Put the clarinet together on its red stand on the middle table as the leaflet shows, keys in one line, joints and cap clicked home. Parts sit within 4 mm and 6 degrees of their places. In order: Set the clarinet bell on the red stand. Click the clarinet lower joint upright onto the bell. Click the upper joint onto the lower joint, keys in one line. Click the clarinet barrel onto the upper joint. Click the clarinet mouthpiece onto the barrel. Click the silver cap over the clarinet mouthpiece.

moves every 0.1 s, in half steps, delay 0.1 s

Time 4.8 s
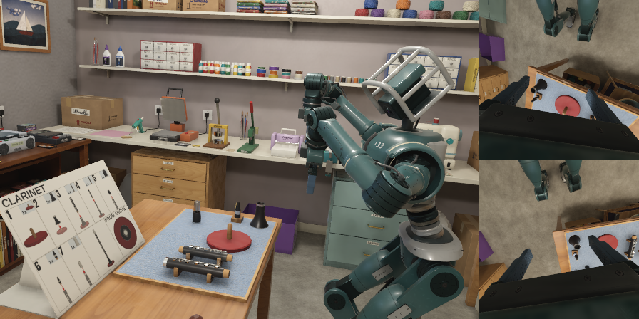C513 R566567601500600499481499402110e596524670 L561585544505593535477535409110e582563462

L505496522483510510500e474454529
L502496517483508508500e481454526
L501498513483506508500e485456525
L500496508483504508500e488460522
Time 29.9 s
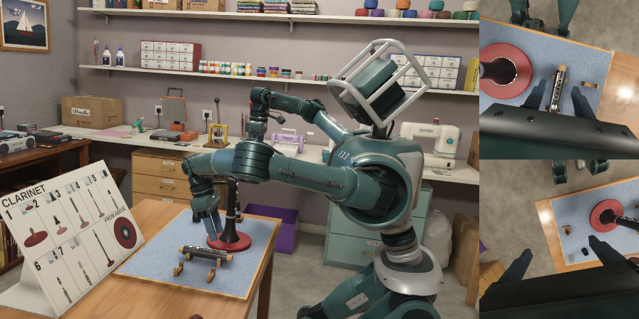C513 R519581603499600500476499403110e577542650 L491625517540591490477500403050e509554462

L494508499495500480500
L492522498497500489500
L492536500
L492528500
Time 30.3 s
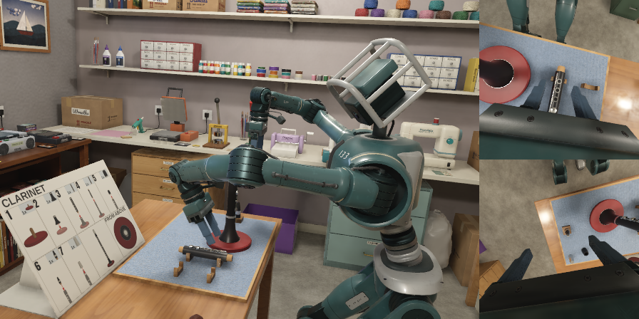C513 R519582603499600500476499403110e577542650 L490629517549586488476500403050e507559468

hold
hold
hold
L500516500
L500532500
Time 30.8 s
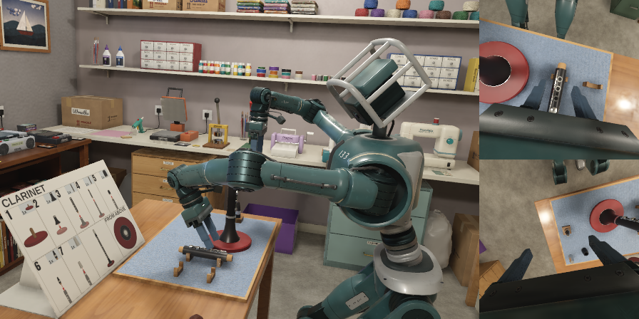C513 R519581603499600500476499403110e577542650 L489631517549586488477500403050e507560468

L500542500
L500540500
L500536500
L500528500
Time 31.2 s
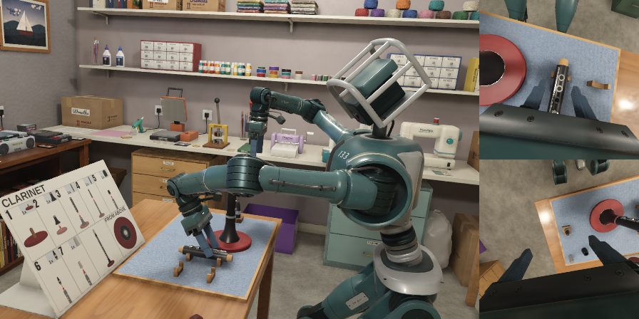C513 R519581603499600500476499403110e577542650 L489639517549586488476500403050e506565469

L500518500
hold
hold
L500500500502500500460
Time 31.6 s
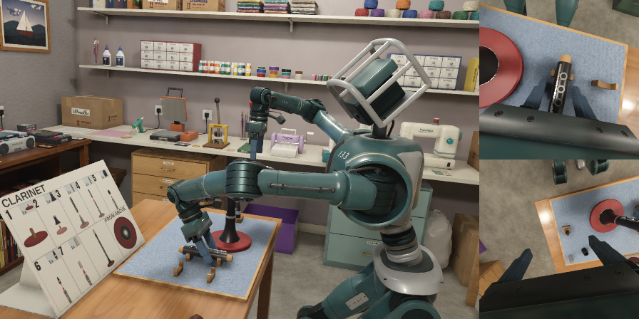C513 R519581603499600500476499403110e577542650 L489642517549586488476500403050e506566470

L500500500502500500460
L500498500500500500460
L500498500500500500463
hold
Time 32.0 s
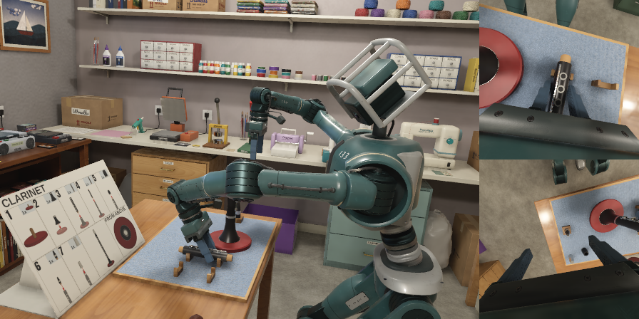C513 R519581603499600500476499403110e577542650 L489642517549586488476500403026e506566469

hold
hold
hold
L500472500e503476497
L500444500500500502500
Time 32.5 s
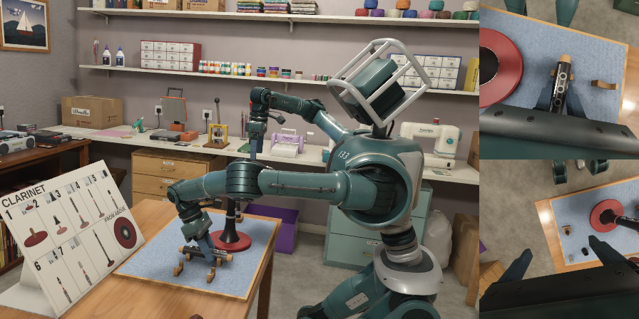C513 R519582603499600500476499403110e577542650 L489642517549586489476501403026e506565469

L501426504500500506500
L506424510503500513500
L508412518504500524500
L508400525509500531500
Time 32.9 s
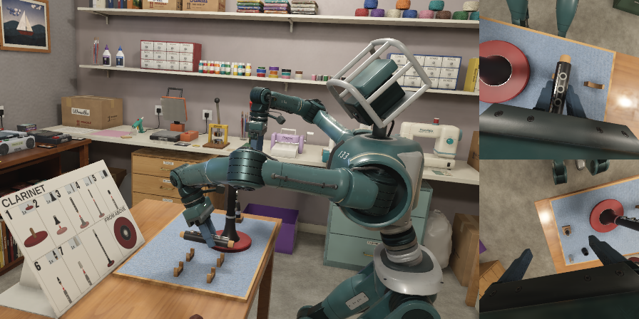C513 R519582603499600500476499403110e577542650 L490624519540591490477500403026e509553464

L510392527510500535500e528420472
L512390528509500537500e533418475
L511392530509500537500e535424482
L511392530509500537500e536432487
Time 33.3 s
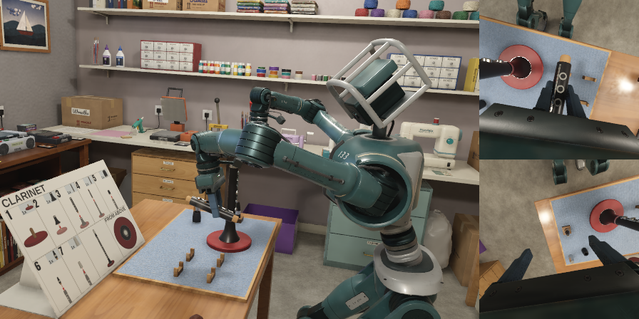C513 R519581603499600499476499403110e577542650 L492605524518598496476500403026e515537459

L509398529509500537500e537436491
L509404529509500537500e539442493
L511414532509500537500e538448497
L509420531509500539500e535452501
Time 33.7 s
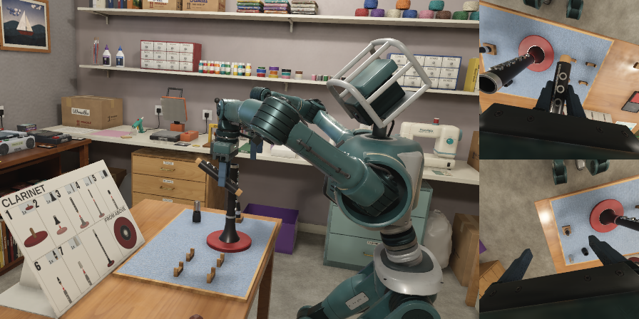C513 R519582603499600500476499403110e577542650 L494584530491600502477500403026e523525458

L508430533510500540500e534456503
L506440533511500538500e534460505
L506450533509500537500
L506454533509500537500
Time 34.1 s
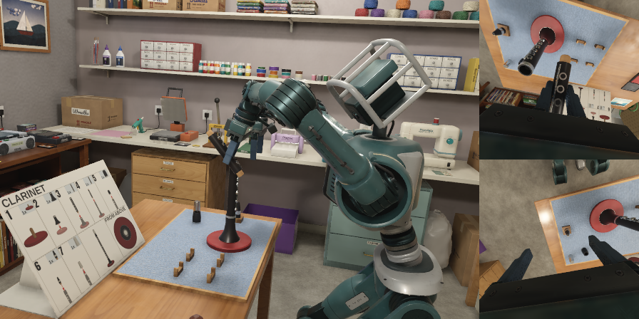C513 R519582603499600500476499403110e577542650 L495570537464593509477500403026e530516459

L506464533509500539500
L506472533510500540500
L504478532510500540500
L505480530509500537500
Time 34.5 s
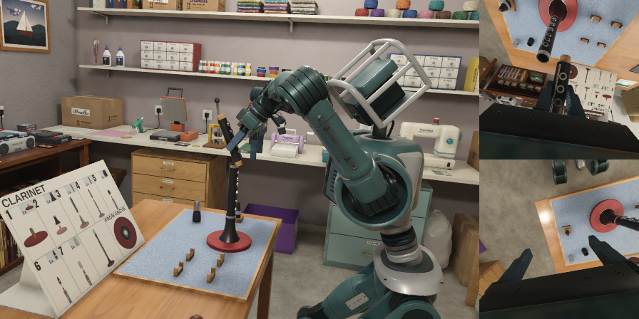C513 R519581603499600500476499403110e577542650 L497562545436576515477500403026e536510462

L506484526509500537500
L504484524509500537500
L503486519508500533500e524478527
L502492515508500527500e520482526
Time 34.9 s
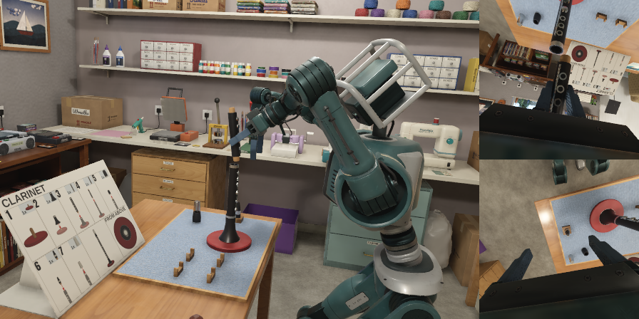C513 R519581603499600500476499403110e577542650 L497560549421558519477500403026e540506468

L504504516504500516500e510492525
L506512518500500506500
L505512514
L503504505
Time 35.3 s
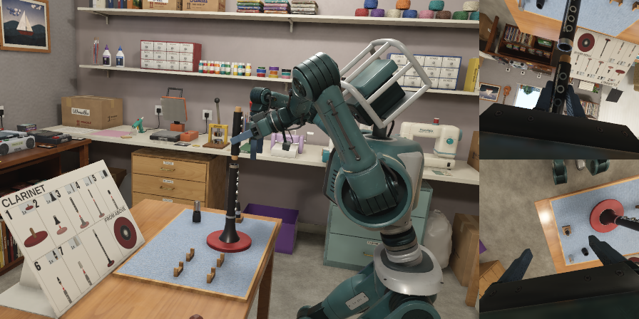C513 R519582603499600500476499403110e577542650 L498561553415550520477500403026e541505473

hold
hold
L500504500
L498508501
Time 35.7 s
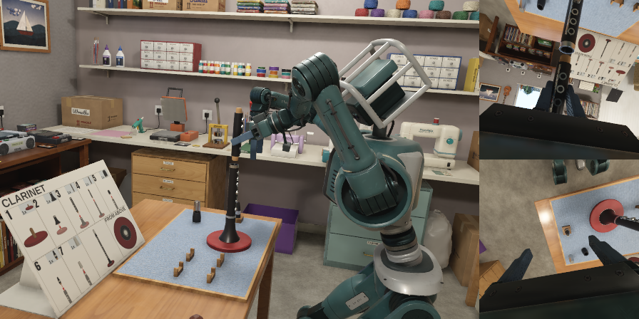C513 R519581603499600500476499403110e577542650 L498561553416550520477500403026e541505473

L498514501
L498516501
L500516500
L500514500
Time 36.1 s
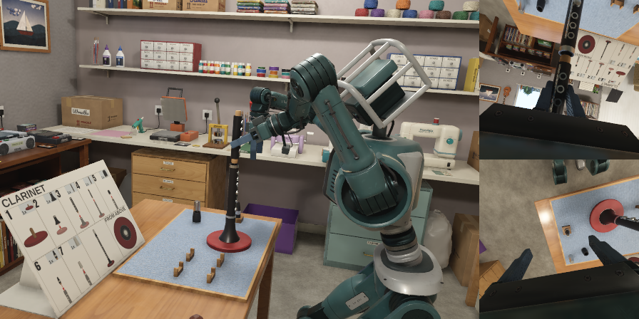C513 R519581603499600500476499403110e577542650 L498564553416550520477500403026e540506474

L500514500
L500516500
L500524500
L499530498499500496500
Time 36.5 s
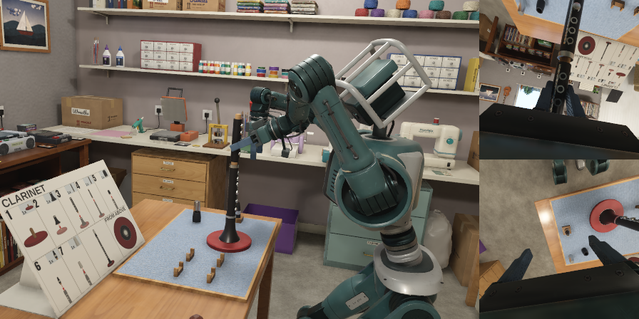C513 R519581603499600500476499403110e577542650 L498566553415549520477500403026e539506475

L499532498495500495500
L499538498494500492500
L499534498
hold
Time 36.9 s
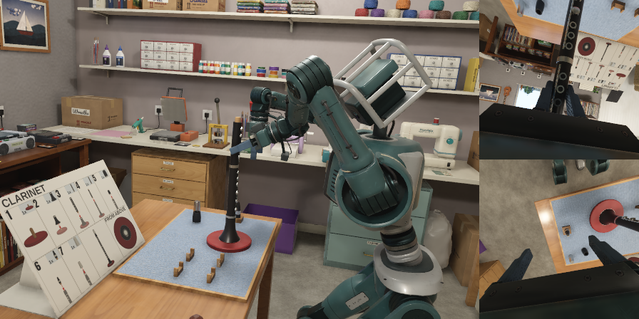C513 R520581603499600500476499403110e577542650 L498568553415549520477499403026e538507476

L499532498
hold
L499530498
R498500501 L499520498498500493500
L500510498499502496500
L500504498499502498500
L500500500500500500519
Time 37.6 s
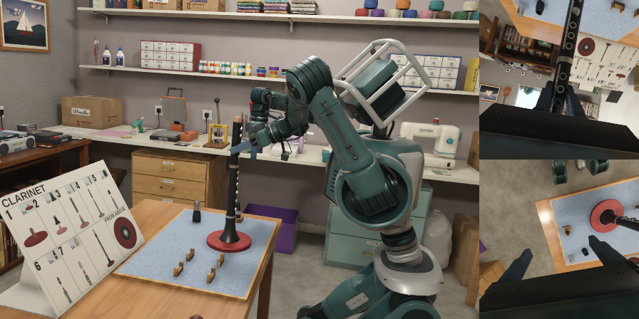C513 R519582603499600499476499403110e577542650 L498568553415549521476500403026e539507475

hold
hold
L500500500
hold
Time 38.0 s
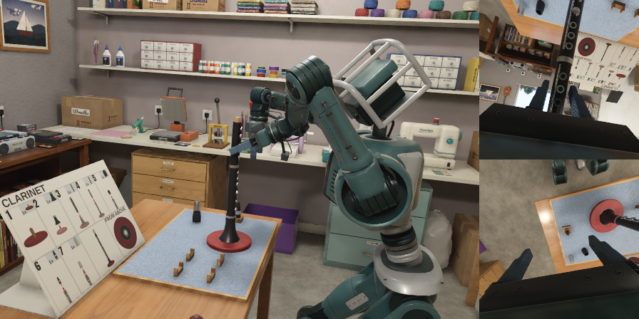C513 R519581603499600500476499403110e577542650 L498568553415549520477500403045e539507475

hold
R498504500500500500460 L504498499
R483518496501500504460 L520490495
R465536491502502509460 L535478490
R444556486505504514500e472510489 L540472479e529480474
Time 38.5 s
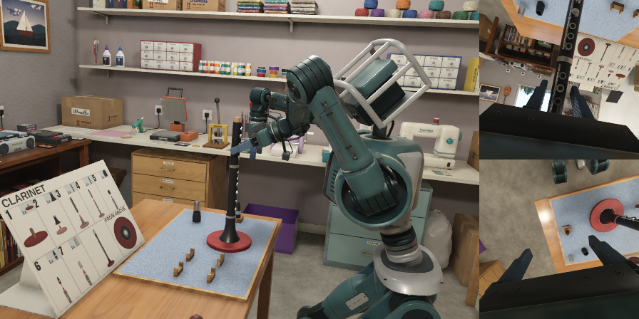C513 R517584602497600500476499403110e575543650 L501567552415549520477500403045e541505474

R430572482506506518500e463512482 L532472465e529484458
R423578478507504520500 L504478443e515498434
R419580477507504520460 L474488425e494518410
R419578477505504520461 L451496415e471542396
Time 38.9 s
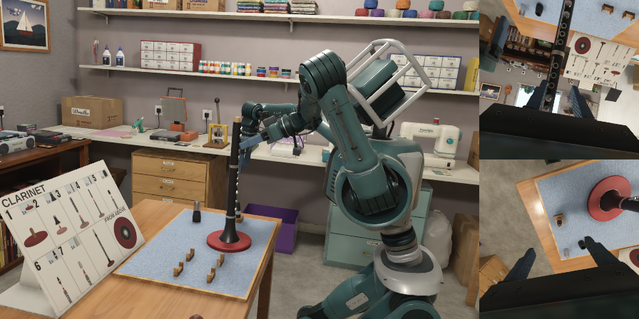C513 R503598599486599504473500404087e566547645 L505561544415549521477500403045e544505461

R420578475505504520500 L443500415e471554394
R420576473505504520500 L441500417e486554400
R420576473506504518500 L443500417498500500500e501552405
R422576476506504518500 L442500419e508552411
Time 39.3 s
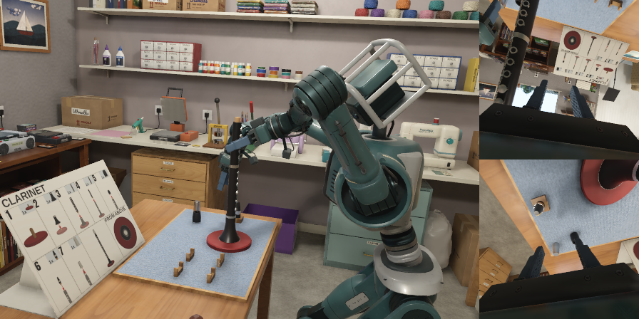C513 R486614593473596509470500405052e555553638 L493561526415549521476500403045e540516440

R427576479504504516500 L445502424e504562420
R445564488503502511500 L457500442e497560437
R466550497 L471500460e496544460
R483528502 L487500480
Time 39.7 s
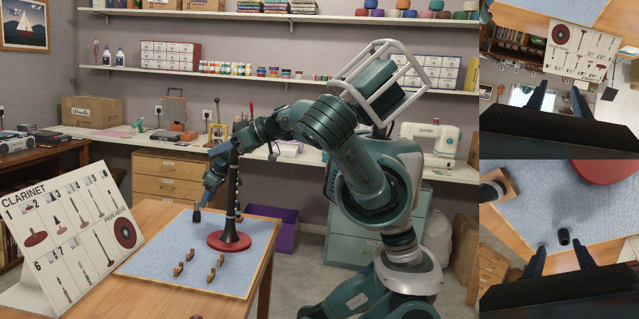C513 R473629590465593512468501405052e548560631 L483561512416550521476500403045e541528426

hold
hold
hold
hold
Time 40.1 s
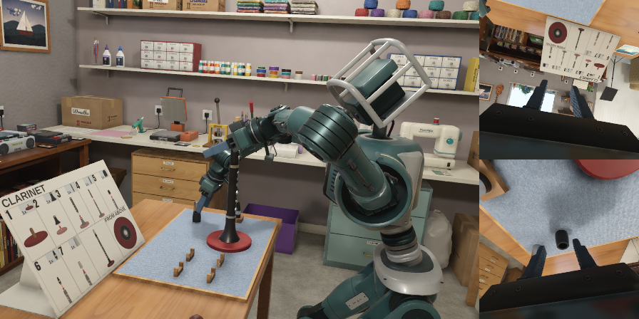C513 R472631590465593512468500405052e547561630 L482561511416549521476500403045e541528425

R492514498
R484528498
R480538499
R482536499
R487532503
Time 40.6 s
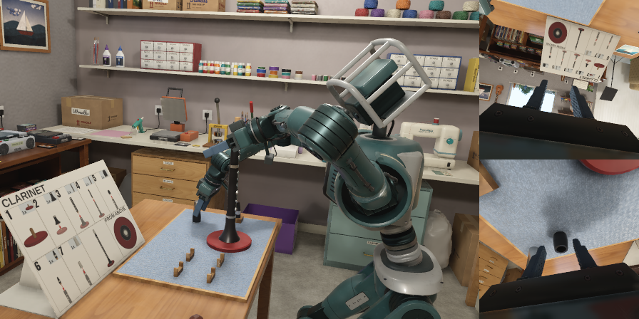C513 R468638590465593512468500405052e545565627 L482561511416549521476500403045e541528425

R491528504
R493516502
hold
hold
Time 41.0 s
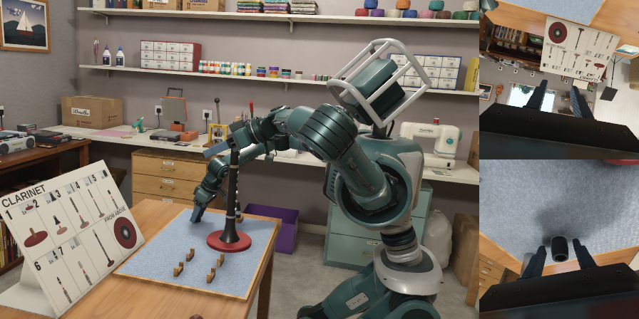C513 R467641590465593512468500405052e544567626 L482561511416549521476500403045e541528425

R500500500498500500460
R500500500498500500460
R500500500500500500460
R500500500500500500462
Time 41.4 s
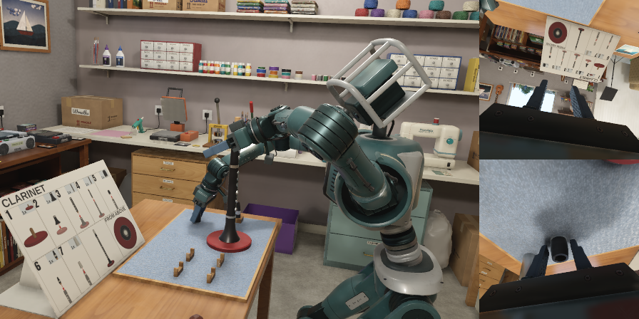C513 R467641590465593511468500405033e544567626 L482561511416549521476500403045e541528425

R500500500
hold
hold
hold
R500472500
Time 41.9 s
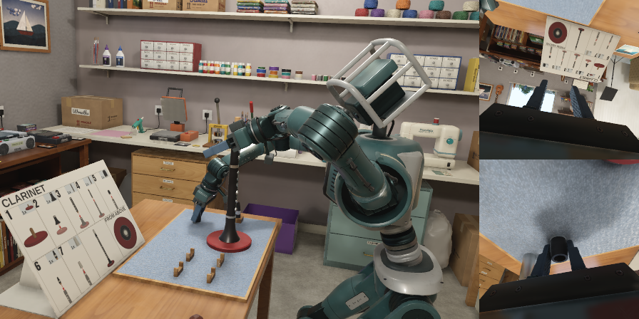C513 R467641590465593512468500405030e544567626 L482561511416549521476500403045e541528425

R502440499
R507408496
R512396493
R514386493
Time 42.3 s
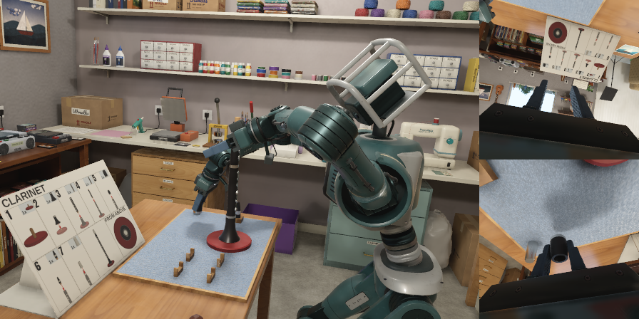C513 R468625589465593512468500405030e546559628 L482561511416549521476500403045e541528425

R516386494
R516386494
R514386493
R514386493
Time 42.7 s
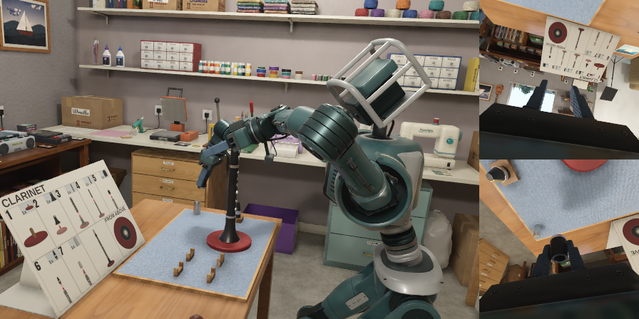C513 R472598588465593512468500405030e550548629 L482561511416549521476500403045e541528425

R517386492
R517384490
R518386486e516446479
R521388483e515444475
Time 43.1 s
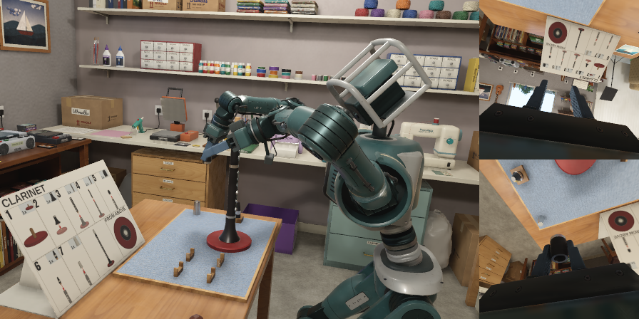C513 R475577586465593512468500405030e553537627 L482561511416549521476500403045e541528425

R524390477
R526392470 L500498500
R530396462
R535402453
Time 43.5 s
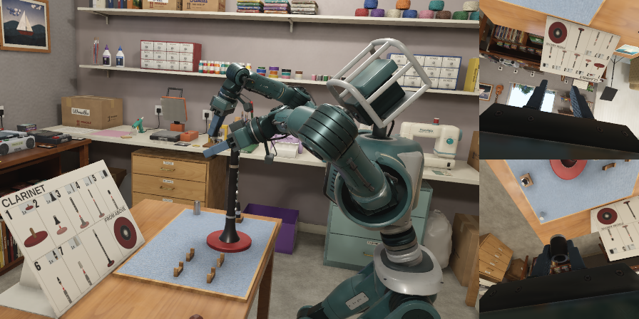C513 R481554580465593512468500405030e555527620 L482561511416549521476500403045e541528425

R539410444
R545424429
R549438420
R550448416e520456439
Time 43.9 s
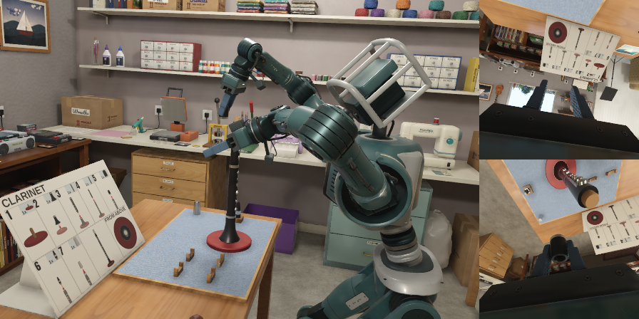C513 R490538566465593512468500405030e557518609 L482561511415549521476500403045e541528425

R547458419e525454440
R536478439
R522500462
R510508486
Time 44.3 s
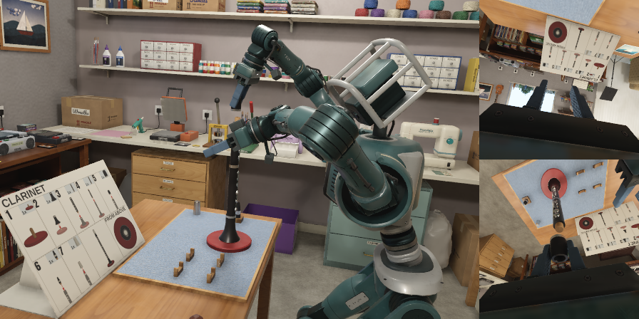C513 R498533553465593512468500405030e561512600 L482561511415549521476500403045e541528425

R503504497
hold
hold
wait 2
R502506499
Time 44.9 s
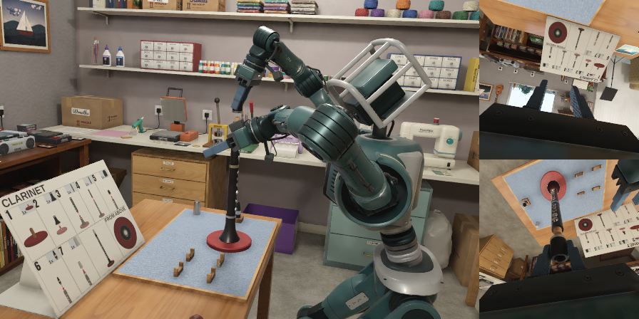C513 R498533553465593512468500405030e561512601 L482561511416549521476500403045e541528425

R503512497500500502500
R502516499
R500516500
R500516500
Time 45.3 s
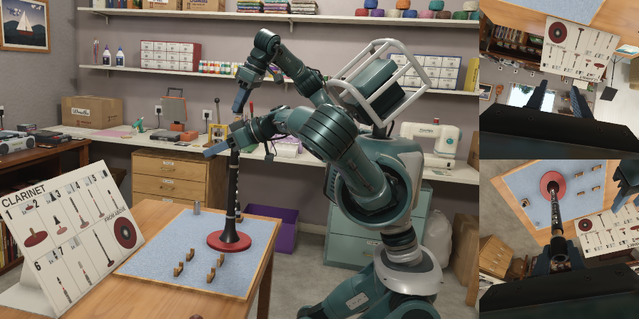C513 R499536552464593512468499405030e560513602 L482561511416549521476500403045e541528425

R500516500
R500516500
R500518500
R498524500500500498500
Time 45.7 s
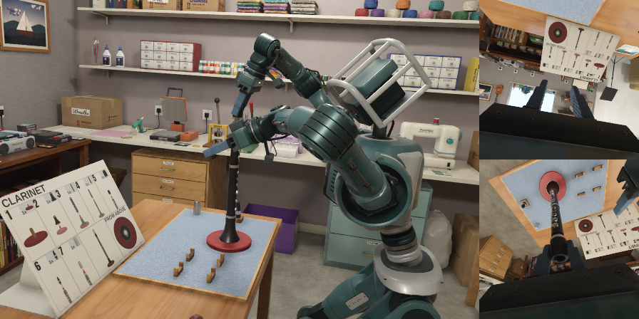C513 R499539552464593512468499405030e560514604 L482561511415549521476500403045e541528425

R496528499501500496500
R494532499503500495500
R494534500
R494532500501500494500
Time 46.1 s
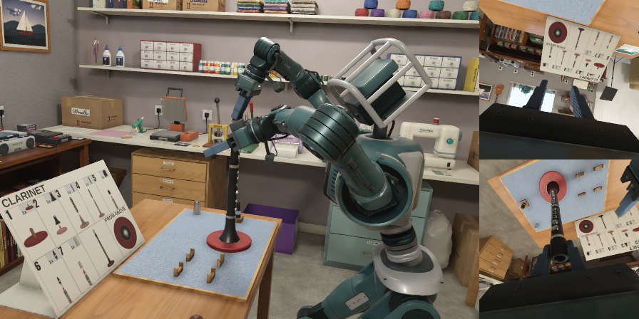C513 R499541552464593512467500405030e559514604 L482561511415549521476500403045e541528425

hold
hold
hold
R498520500501498496500
R500510500500498498500
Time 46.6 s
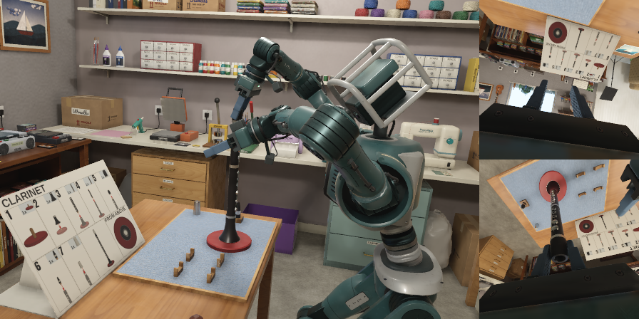C513 R499541552464593512467500406030e559514604 L482561511415549521476500403045e541528425

R500504502
R501500502500500500519
hold
R502498500
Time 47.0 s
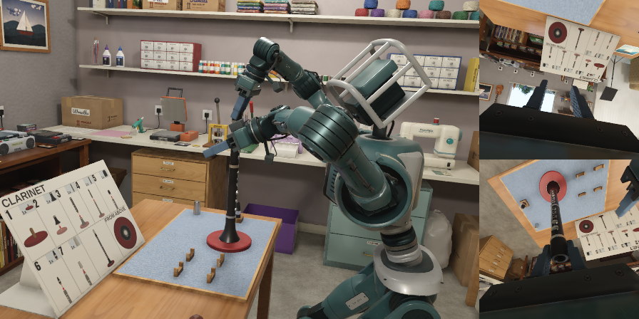C513 R499541552464593512467500406040e560514604 L482561511416549521476500403045e541528425

hold
R500494498
R509476496
R518456494
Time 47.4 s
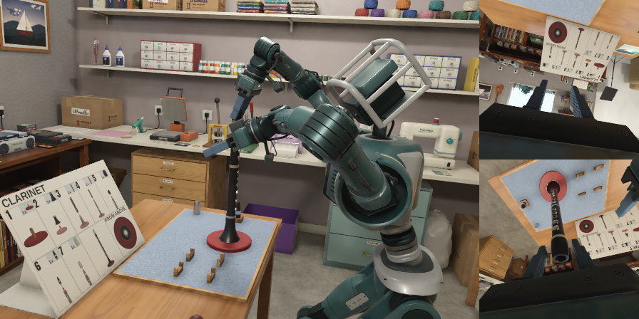C513 R499540552464593512467500406049e560514604 L482561511415549521476500403045e541528425

R527458499500498500500
R530480505500496500500
R530518520500490502500e521500549
R531556531501482504500e521514578
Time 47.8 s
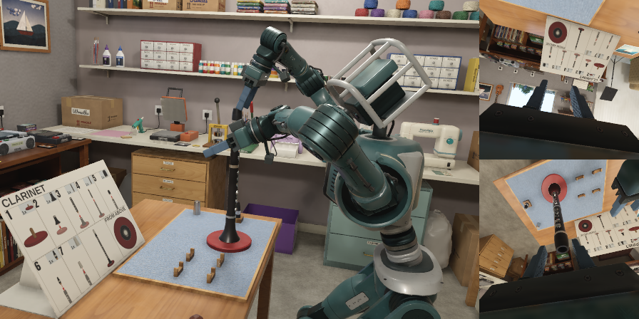C513 R504533552464592511469499405049e564511607 L482561511416549521476500403045e541528425

R533582539500480506500
R532594543499480504500
R532598545499480504500
R532600545501480504500
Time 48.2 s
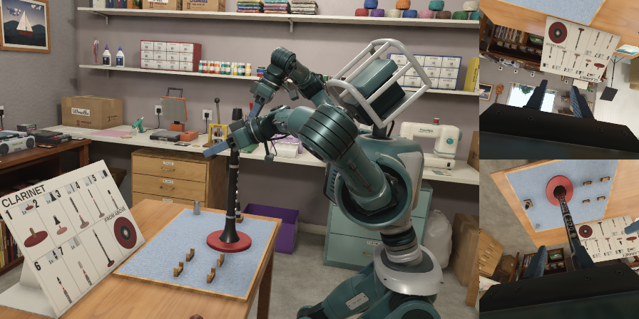C513 R511550561459591506483498401049e567519626 L482561511416549521476500403045e541528425

R527600546501480504500e525552579
R523600549499478504500e530556576
R517600554499478504500
R515598555501478504500
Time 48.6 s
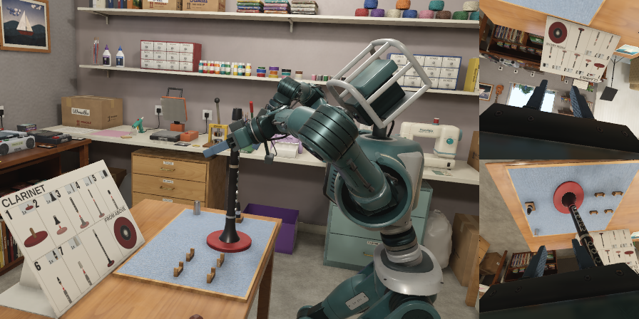C513 R516571571455589499499498400049e573531642 L482561511416549521476500403045e541528425

R508598558501480504500
R502596558501480504500
R497596561501478504500e553572553
R494594563501478504500e558568546
